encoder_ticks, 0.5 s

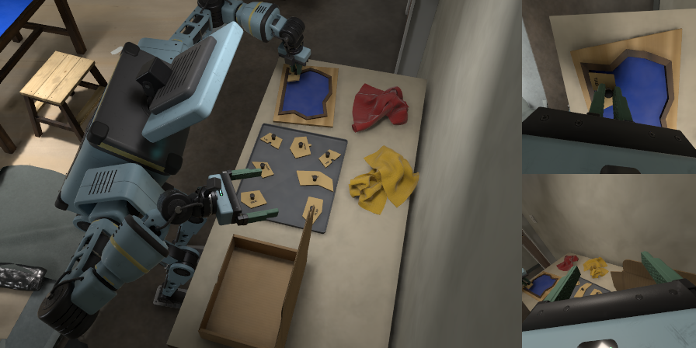R joints 51 104 19 137 81 -39 -136, 456 -272 1210, 89 41 -21, 42 -90 4, 110. L joints 117 80 -84 103 -101 90 88, 475 511 861, 8 15 -99, 90 -44 0, 15. Torso joints 335. Base. Camera 559 -896 2180, -10 57 -82, 99 12 -3
2633,3226,2264,3610,2973,1608,499,110,3377,2955,1089,3224,902,3075,3046,15,335,0,0,2048

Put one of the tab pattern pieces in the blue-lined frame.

2633,3225,2264,3610,2973,1608,499,110,3347,2959,1079,3225,889,3037,3050,13,335,0,0,2048
